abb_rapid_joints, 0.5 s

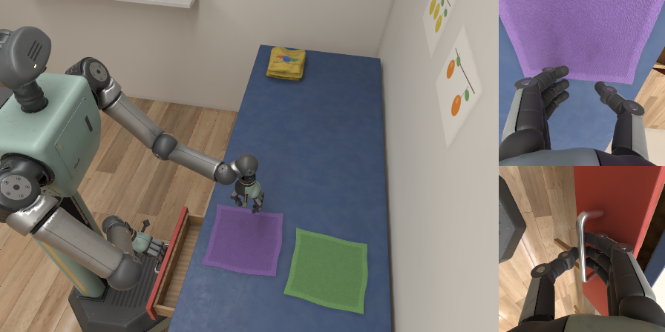R joints 50 13 -137 105 -6 -90 143, 289 -57 693, 62 -4 -78, 78 -3 62, 4, tips 0 -11 144, 23 11 147, 0 10 147, -23 10 147. L joints 34 -1 -28 72 49 -109 -26, 615 118 865, 1 -1 -100, -100 5 -1, 40, tips 0 30 145, 23 -28 147, 0 -28 147, -23 -28 147. Torso joints 798. Base. Camera 722 -693 2071, -8 64 -77, 99 13 0
T_ROB_R: MoveAbsJ [49.7,12.7,-137.1,104.8,-6.0,-89.7,143.3], vmax, fine, tool0;
T_ROB_R: g_MoveTo 3.9;
T_ROB_R: Set_thumb [0.0,-11.2,143.8];
T_ROB_R: Set_index [23.0,10.5,147.2];
T_ROB_R: Set_middle [0.0,10.3,147.0];
T_ROB_R: Set_ring [-23.0,9.9,147.2];
T_ROB_L: MoveAbsJ [34.4,-1.4,-27.8,71.6,49.2,-108.9,-26.0], vmax, fine, tool0;
T_ROB_L: g_MoveTo 40.1;
T_ROB_L: Set_thumb [0.0,29.9,145.3];
T_ROB_L: Set_index [23.0,-28.4,146.9];
T_ROB_L: Set_middle [0.0,-27.9,146.9];
T_ROB_L: Set_ring [-23.0,-28.3,147.1];
Set_torso [797.9];
Set_base [0.0,0.0,0.0];

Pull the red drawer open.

T_ROB_R: MoveAbsJ [46.6,9.6,-140.5,106.2,-4.6,-95.0,145.6], vmax, fine, tool0;
T_ROB_R: g_MoveTo 0.0;
T_ROB_R: Set_thumb [0.0,8.1,133.3];
T_ROB_R: Set_index [23.0,-3.3,141.4];
T_ROB_R: Set_middle [0.0,-2.6,141.4];
T_ROB_R: Set_ring [-23.0,-3.1,141.5];
T_ROB_L: MoveAbsJ [34.3,-1.3,-27.9,71.8,49.2,-109.0,-25.9], vmax, fine, tool0;
T_ROB_L: g_MoveTo 40.0;
T_ROB_L: Set_thumb [0.0,29.7,145.3];
T_ROB_L: Set_index [23.0,-29.0,147.0];
T_ROB_L: Set_middle [0.0,-27.7,146.9];
T_ROB_L: Set_ring [-23.0,-28.8,147.1];
Set_base [0.2,0.2,0.0];
